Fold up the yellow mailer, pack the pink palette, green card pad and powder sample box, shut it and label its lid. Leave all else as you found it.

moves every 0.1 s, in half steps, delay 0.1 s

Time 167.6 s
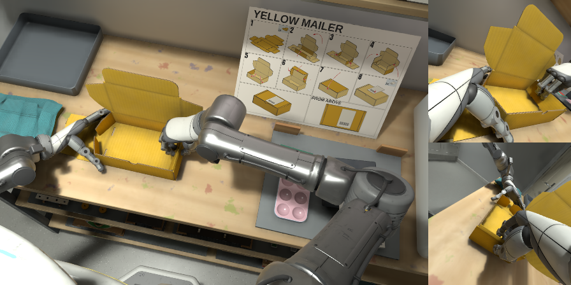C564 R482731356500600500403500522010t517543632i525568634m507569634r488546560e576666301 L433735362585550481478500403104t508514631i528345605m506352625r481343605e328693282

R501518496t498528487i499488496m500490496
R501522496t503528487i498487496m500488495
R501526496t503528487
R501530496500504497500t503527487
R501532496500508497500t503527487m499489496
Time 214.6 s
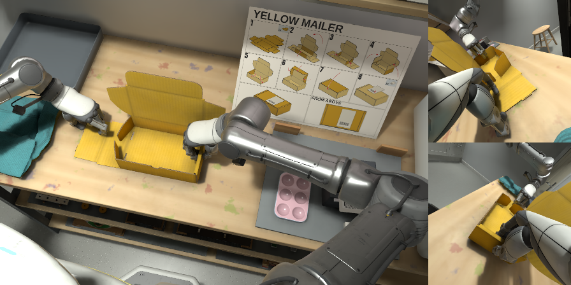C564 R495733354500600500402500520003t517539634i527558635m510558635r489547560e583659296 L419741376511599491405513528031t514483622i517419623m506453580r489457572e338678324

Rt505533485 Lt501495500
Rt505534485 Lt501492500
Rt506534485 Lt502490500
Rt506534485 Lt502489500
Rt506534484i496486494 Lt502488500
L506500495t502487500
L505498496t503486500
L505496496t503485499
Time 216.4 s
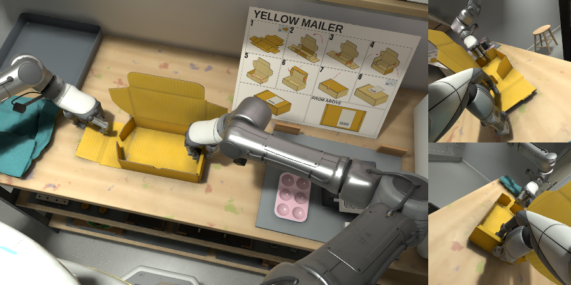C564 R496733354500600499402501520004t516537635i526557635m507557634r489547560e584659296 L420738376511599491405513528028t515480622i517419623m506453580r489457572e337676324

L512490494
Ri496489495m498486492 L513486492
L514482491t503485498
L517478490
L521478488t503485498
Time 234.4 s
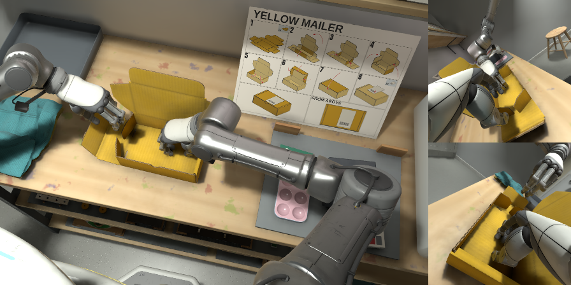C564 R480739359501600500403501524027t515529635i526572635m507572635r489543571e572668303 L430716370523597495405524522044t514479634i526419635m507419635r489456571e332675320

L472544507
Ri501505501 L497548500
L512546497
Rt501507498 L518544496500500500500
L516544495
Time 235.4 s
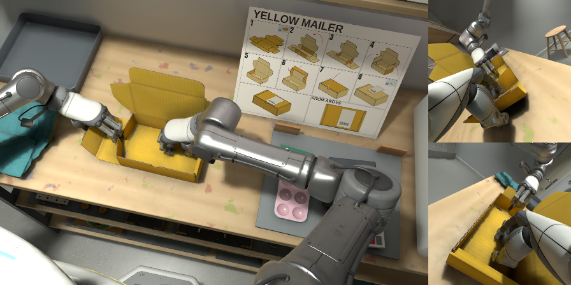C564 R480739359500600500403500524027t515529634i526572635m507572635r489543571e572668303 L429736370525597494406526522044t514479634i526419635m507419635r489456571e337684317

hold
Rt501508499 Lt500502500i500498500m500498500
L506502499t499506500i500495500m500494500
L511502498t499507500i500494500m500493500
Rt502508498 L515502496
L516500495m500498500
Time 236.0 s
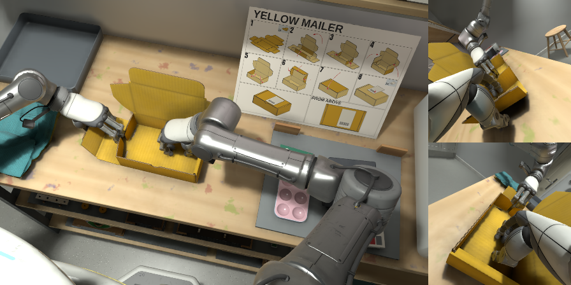C564 R480739359501600500403501524027t515529634i526572636m507572635r489543571e572668303 L430737370525597494406526522055t513485634i526414635m507413635r489456571e338684317

L516500495
L515498496
Rt502509499 L512494497501500506500t500499501
L512490497504500511500i500499500
L512488497504500515500
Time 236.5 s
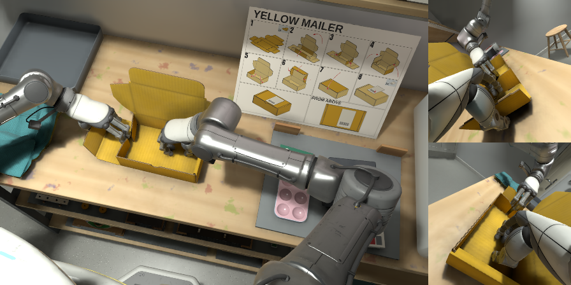C564 R480739359500600500403500524027t515529634i526572635m507572635r489543571e572668303 L434736369524597494405524522059t512488634i526413635m507412635r489456571e340685318

L512486497504500518500
Rt502509498 L515484496504500521500t500498500i500501500m500501500
L515486496504500521500t500492499i500504500m500504499r500500499
L512490497505500514500t501484498i499507499m500507498r500500497
Ri501504501 Lt501481497i499508499m500507498
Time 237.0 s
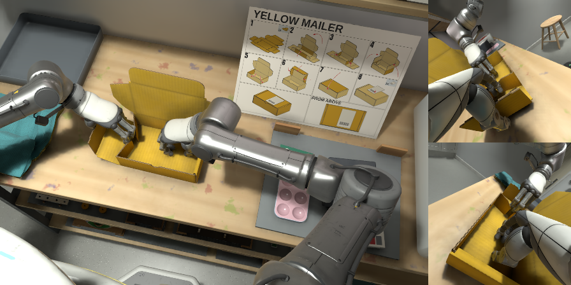C564 R480739359500600500403500524027t515529634i526572635m507572635r489543571e572668303 L436733369507600498403508522058t512489634i525415635m507414635r489456571e342682323

Rt502509499 Lt500489499i500502500m500502500r500500497
Lt500492499i500503500m500503501r500500497
Lt500497500r500500497
Ri500504501 L503498500t500499500i501501500r500499497
L508490496499500504500t500500501m500499501
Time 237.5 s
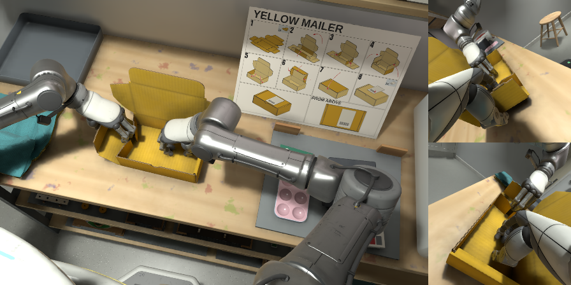C564 R480739359501600500403501524026t515530634i526572635m507572635r489543571e572668303 L437733369505600499403505522040t514479633i525423635m507422634r489456565e342681324

L516482495500500507500t500500501i501498501r500499500
L525480494t500499500r500500502
L528482493500502500500t500499499r500501503
L529482492499502494500m500499500r500501503
L532486491497500490500t500498500
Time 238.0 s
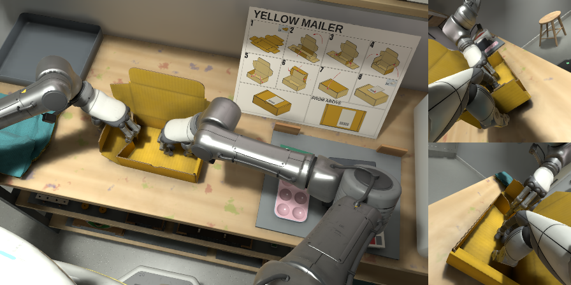C564 R480739359501600500403501524026t515531634i526572635m507572635r489543571e572668303 L441729368502600499403502523045t513483634i526421635m507422635r489455566e345681327

Rt501507499i501503501 L530490493497500488500r500500502
L525494494497500490500
L515496496499500494500i500495500m500496500r500500502
Rt501507498 Lt500499500i500492500m500492500r500500503
Lt500499500i500492500m500492500
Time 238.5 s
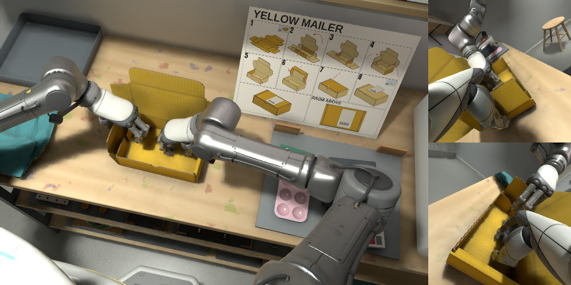C564 R480739359501600500403501524026t515530634i526572635m507572635r489543571e572668303 L447726366510600498403510523050t513486634i526420636m507420635r489456569e347683327

Lr500501503
Rt501507499i500503501
R500500500500500500500
hold
Rt500499500 Lt501496499
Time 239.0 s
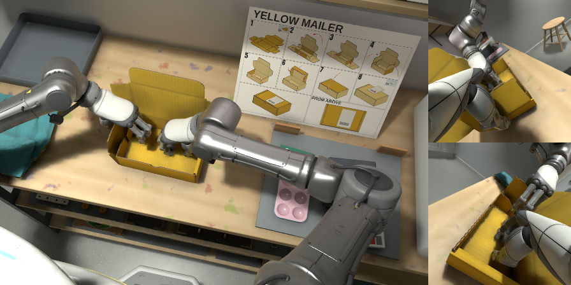C564 R480739359500600500403500524022t516534633i525572636m507572635r489543571e572668303 L447727366510599498403510523060t512488634i526412636m507412635r489457573e347683327

Rt499495501i500501500 Lr500500499
Rt499494501
R501504496 Lr500500499
R499514492 L502498497r500500499
R497520490 Lt500497500
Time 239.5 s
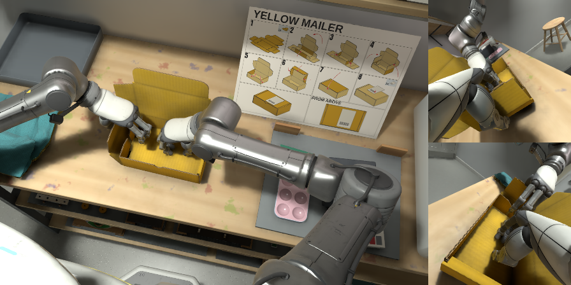C564 R480739360500600500403500524025t515531634i525572635m507572635r489543571e572669303 L447727366510599498403510523058t513487633i526412636m507412635r489456572e347683327

R500522490
Ri501502501 L501498498t501496501
hold
hold
Ri501503501 L508498496
L514498495r501501499
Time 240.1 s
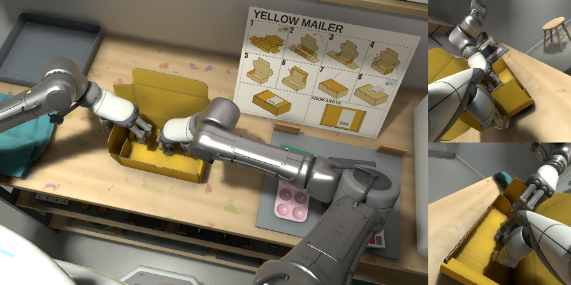C564 R479739360500600501403500524026t515529634i525571635m507572635r489543571e572669303 L448726366510599498403510523058t512486634i526412636m507412635r489456571e348683327

Rt500500501 L512500497
L501500498
L478492503497500490500
L454482508496500482500
R500522490i502503501 L444466511496500485500t501496499r499500501
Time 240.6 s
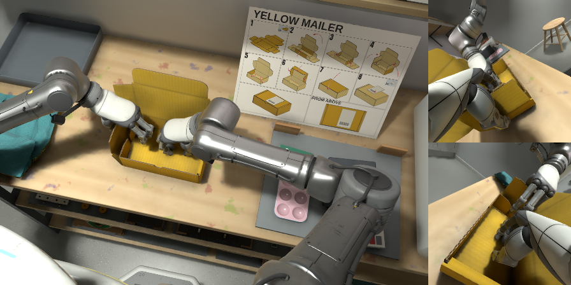C564 R480739359500600501403500524026t515530634i525571635m507572635r489543571e572669303 L446725366514599497404514523057t513486634i526412636m507412635r490457571e344682325

L446450509497500490500
L453432510498500493500t500499499
L454422508497500490500t500503500r500499500
L443434510495500486500
Ri500503500 L428454513495500484500
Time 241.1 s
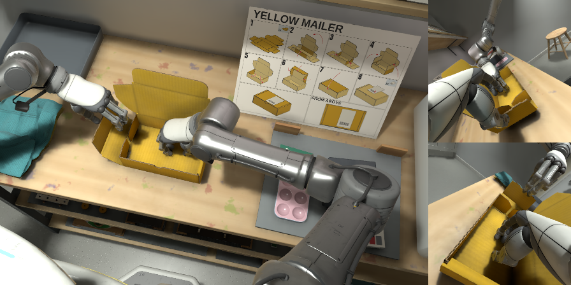C564 R479739359501600501403500524026t515530634i526571636m507572635r489543571e572669303 L433710369524597495406525522056t513484634i526412636m507412635r489457571e332673321

L418486519496500485500
L416518522497500488500t500501500
Ri500503501 L423544522496500492500
L432554521496500495500
Rt500499500 L458538513
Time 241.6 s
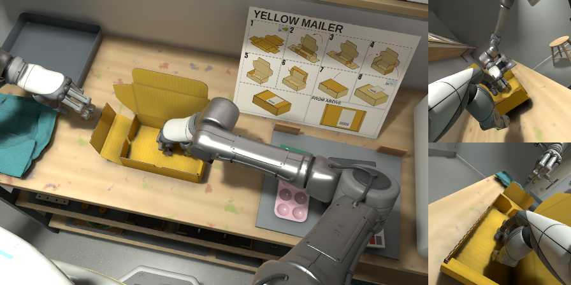C564 R479739359501600501403501523026t515530634i526572635m507572635r489543571e572669304 L413712373536593493409536521058t513486634i526412636m507412635r489456571e326673313

Ri500503501
hold
hold
Ri499504501 L501500498500500500500
L504504498t500498500i500502500m500501500
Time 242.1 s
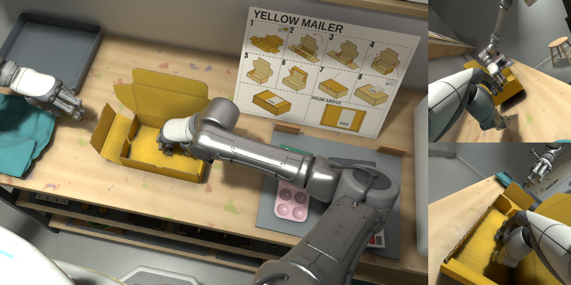C564 R479739359501600501403500523027t515529634i526571635m507572635r489543571e572669304 L409715375536593492409537521058t513486634i526412636m507412635r489456571e325673313

L520528493499500494500t501495500i500505500m500505500
L538554489497498490500
L543568490497498488500i500504500m500505500
L540562490497500488500t500491499i499505499m500504499r500500499
Rt500501501 L541536488496500485500t500500501i500501500m500501500r500501500
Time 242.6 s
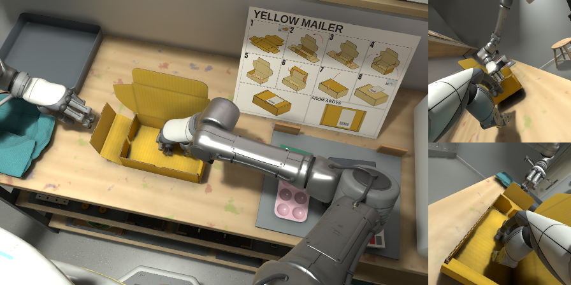C564 R479739359500600501403500523027t515529634i525571635m507572635r489543571e572669303 L416726373543590490412544520047t513481634i526418636m507418635r489456571e332683311

Ri501504502 L547508488496500482500t500498500i500502500m500502500
L552488487497500480500t499503501i500499501m500499501r500500501
Ri501504501 L557480488496500479500i500499500
L557484488495500476500t500502500m500498501
L558490486495500476500m500499500
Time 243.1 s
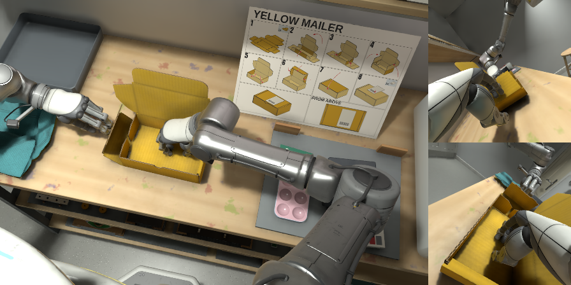C564 R479739359500600501403500524026t515530635i525571636m507572635r489543571e572669303 L428726370556582487420557518044t514480634i526420636m507419635r489457572e338689310

L555496486i500498500e526520502
Ri501504501 L550498487500500500500
L544498491501500508500
L542496491503500512500
Rt500500499 L533496492504498518500
